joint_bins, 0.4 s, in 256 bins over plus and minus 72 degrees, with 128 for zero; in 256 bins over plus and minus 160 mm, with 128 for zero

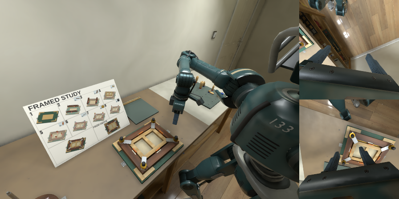R joints 101 59 -93 136 -81 91 -83, 308 -195 985, -1 0 -100, 34 94 0, 60. L joints -19 123 28 123 120 -78 44, 348 290 1056, 0 0 -100, 0 100 0, 110. Torso joints 379. Base. Camera 482 296 1432, -6 -82 -57, -100 3 6

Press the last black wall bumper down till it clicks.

done
